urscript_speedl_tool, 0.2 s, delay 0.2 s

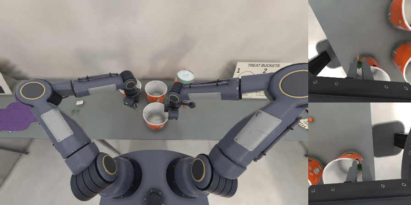R 98 577 306, 0 100 0, -5 0 -100, 10. L -121 577 382, 0 100 0, 43 0 90, 10. Base. Head 0 54. Camera 777, 0 81 58, 100 0 0

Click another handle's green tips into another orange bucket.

speedl(in_tool([-0.022, 0.135, 0.039, 0.01, 0.01, 0.71]), a=5) # right
rq_move(255) # right
speedl(in_tool([0.007, 0.012, 0.043, 0.00, 0.00, 0.18]), a=5) # left
rq_move(255) # left
set_base([0.000, 0.000, 0.00])
set_head([0.00, 0.00])
